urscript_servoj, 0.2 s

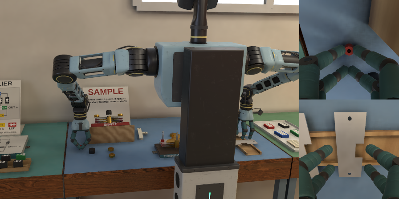R joints 51 90 -91 128 -117 59 46, 287 -347 58, 0 0 -100, -100 1 0, 50, tips 19 -33 131, 19 33 131, -19 33 131, -19 -33 131. L joints 69 79 -108 94 -96 57 -72, 357 451 17, -9 0 -100, 0 -100 0, 10, tips 19 13 131, 19 -13 131, -19 -7 128, -19 5 128. Torso joints 757. Base. Camera -1187 435 666, 95 -19 -26, -19 -98 2
servoj([0.8871, 1.5788, -1.5964, 2.2337, -2.0502, 1.0247, 0.7982]) # right
rq_move(141) # right
set_thumb([0.019, -0.033, 0.131]) # right
set_index([0.019, 0.033, 0.131]) # right
set_middle([-0.019, 0.033, 0.131]) # right
set_ring([-0.019, -0.033, 0.131]) # right
servoj([1.2011, 1.3745, -1.8801, 1.6372, -1.6825, 0.9899, -1.2622]) # left
rq_move(232) # left
set_thumb([0.019, 0.013, 0.131]) # left
set_index([0.019, -0.013, 0.131]) # left
set_middle([-0.019, -0.007, 0.128]) # left
set_ring([-0.019, 0.005, 0.128]) # left
set_torso([0.757])
set_base([0.000, 0.000, 0.0000])

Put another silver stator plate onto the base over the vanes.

servoj([0.8765, 1.5650, -1.6048, 2.2226, -2.0671, 1.0128, 0.8094]) # right
set_index([0.019, 0.033, 0.132]) # right
servoj([1.1998, 1.3716, -1.8807, 1.6330, -1.6793, 0.9894, -1.2650]) # left
rq_move(255) # left
set_thumb([0.019, 0.006, 0.128]) # left
set_index([0.019, 0.000, 0.126]) # left
set_middle([-0.019, -0.003, 0.126]) # left
set_ring([-0.019, 0.000, 0.126]) # left
set_base([0.000, 0.000, 0.0002])
